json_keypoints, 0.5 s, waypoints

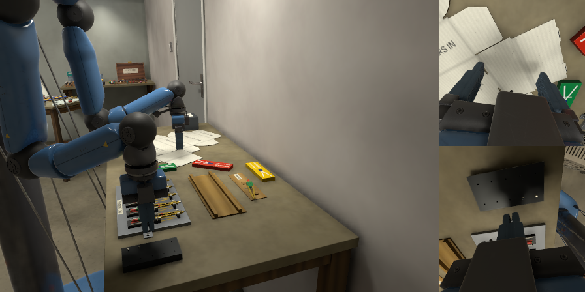R 326 -325 56, 0 0 -100, -98 -22 0, 3. L 400 286 57, 0 0 -100, 0 -100 0, 94. Base. Camera 420 -941 441, 11 94 -31, 99 -13 -2
{"right": {"points": [326.5, -324.3, 176.4, 337.7, -322.1, 56.4, 315.1, -327.1, 56.4]}, "left": {"points": [399.8, 286.4, 177.2, 399.7, 229.4, 57.2, 399.7, 343.4, 57.2]}, "base": [0.0, 0.0, 0.000]}

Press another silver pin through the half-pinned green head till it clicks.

{"right": {"points": [288.5, -146.1, 177.9, 299.0, -144.0, 57.9, 279.1, -148.2, 57.8]}, "left": {"points": [399.7, 286.5, 177.2, 399.6, 229.5, 57.2, 399.7, 343.5, 57.2]}}
